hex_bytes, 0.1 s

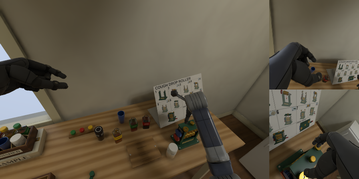R 302 540 429, -1 100 -1, 71 1 70, 71, tips 15 6 124, 23 91 125, 6 92 125, -10 40 66, -22 39 59. L -191 182 265, 72 57 38, 47 0 -88, 19, tips 15 -23 124, 15 -70 126, 6 -44 74, -10 -40 66, -21 -39 59. Base. Camera 754, 0 63 78, 100 0 0

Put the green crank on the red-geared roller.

89A6FD81680A7FA6B081C7FF8238018007CE8048007E48008008008008008008007FE7FE7FD800800800CE7800800800800800800800800800800800800800800800800800800
